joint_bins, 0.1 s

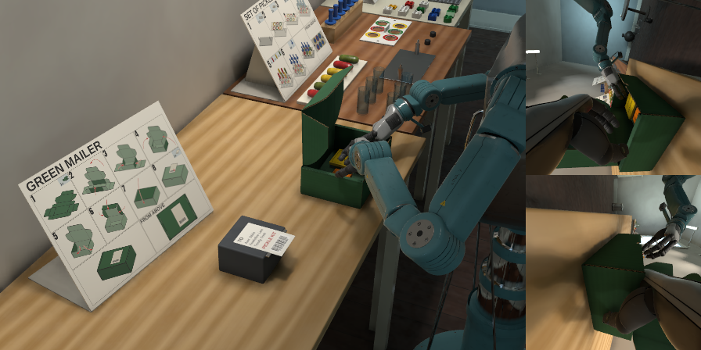R joints 15 39 -42 111 37 -28 -60, 462 -114 887, 77 5 -64, 1 100 9, 3, tips 12 35 124, 22 53 125, 4 55 125. L joints 20 50 -41 125 51 -36 -47, 422 115 958, 62 -17 -77, -2 97 -23, 31, tips 15 -24 124, 21 -70 125, 4 -70 125. Torso joints 371. Base. Camera -57 1515 1912, 37 -75 -55, -90 -44 0

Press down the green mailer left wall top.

128 128 128 128 128 128 128 0 128 128 128 128 128 128 128 128 128 122 123 128 127 107 128 126 84 128 128 128 128 128 128 128 128 128 128 128 128 128
